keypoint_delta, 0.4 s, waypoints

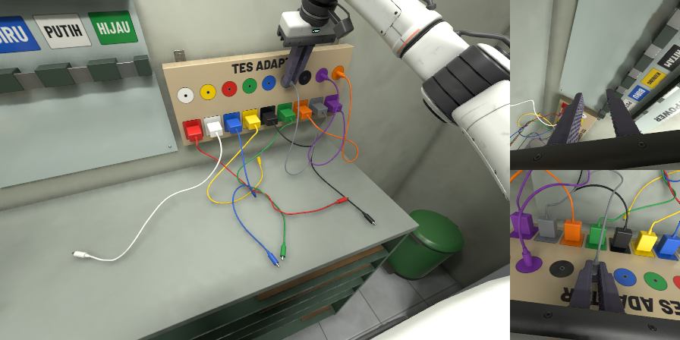R 99 230 614, -15 92 37, -94 -1 -35, 10. L -491 254 169, 14 12 98, -56 -81 18, 40. Base. Head -22 43. Camera 500, 0 68 73, 100 0 0

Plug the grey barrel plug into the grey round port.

R501502498515500506485500494 L500500500 B500500500 E504500
